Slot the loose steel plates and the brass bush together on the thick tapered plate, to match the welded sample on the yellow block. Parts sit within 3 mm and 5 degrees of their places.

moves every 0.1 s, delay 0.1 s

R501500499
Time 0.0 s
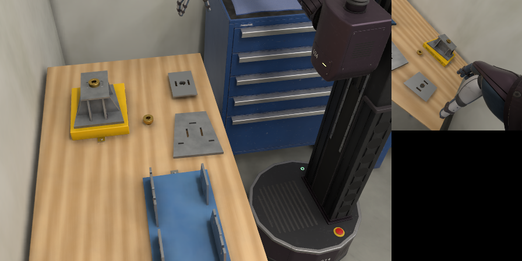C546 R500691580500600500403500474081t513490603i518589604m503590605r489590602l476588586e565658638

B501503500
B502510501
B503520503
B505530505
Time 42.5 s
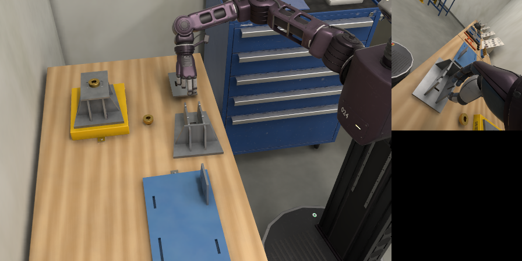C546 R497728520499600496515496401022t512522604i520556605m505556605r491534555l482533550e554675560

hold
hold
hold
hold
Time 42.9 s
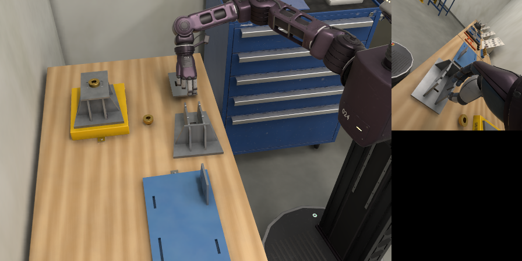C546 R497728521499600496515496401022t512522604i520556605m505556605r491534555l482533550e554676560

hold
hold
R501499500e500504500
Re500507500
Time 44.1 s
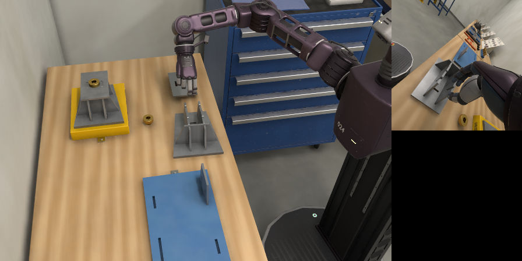C546 R497728521499600496515496401022t512522604i520556605m505556605r491534555l482533550e555683560

hold
hold
hold
R502500488501507501500
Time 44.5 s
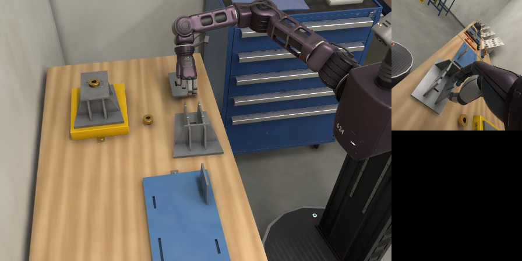C546 R497728521499600496515496401022t512522604i520556605m505556605r491534555l482533550e555682559

R504500476502513501500
R506500468502517502500
R506500466502518503500e507506507
R505500466501519503500e506507506
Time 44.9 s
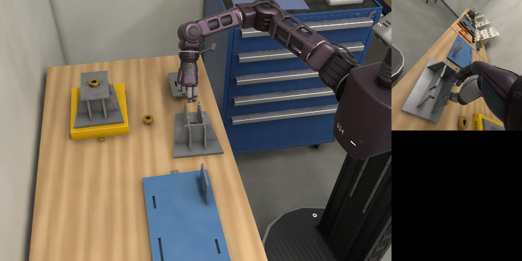C546 R498729511497600499497499400022t512522604i520556605m505556605r491534555l482533550e557682561

R505500466501519503500
R505500466502518502500
R506500465502518502500e495496495
R506500465502518502500e492495492
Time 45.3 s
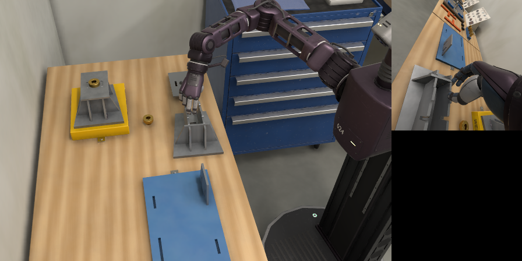C546 R500729495494600504467502406022t512522604i520556605m505556605r491534555l482533550e557682561

R505500466502519502500
R505500466502519502500
R505501466501519503500
R505501466501519503500
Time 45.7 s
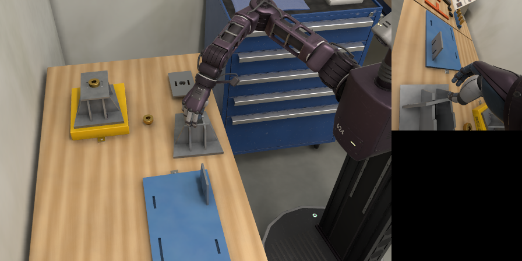C546 R502729483492599509446503416022t512522604i520556605m505556605r491534555l482533550e553679556

R505500466502518502500
R505500466502518502500e481481465
R505501466502519502500
R505500467502519502500
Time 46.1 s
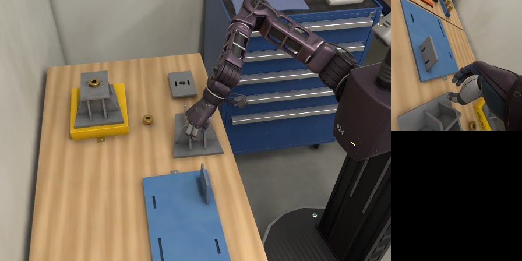C546 R503729469492599514426503433022t512522604i520556605m505556605r491534555l482533550e545672544

R505500466502519502500
R505501466502519503500
R505501466502519503500e490486447
R505501466502518502500e494486445
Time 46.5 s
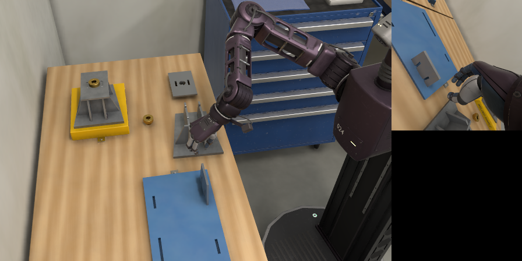C546 R505730456493598519410502456022t512522604i520556605m505556605r491534555l482533550e538666525

R505501467502518502500e498487445
R505504469502516502500e502489447
R504506473502512502500e505491454
R503504483501506501500e504495473
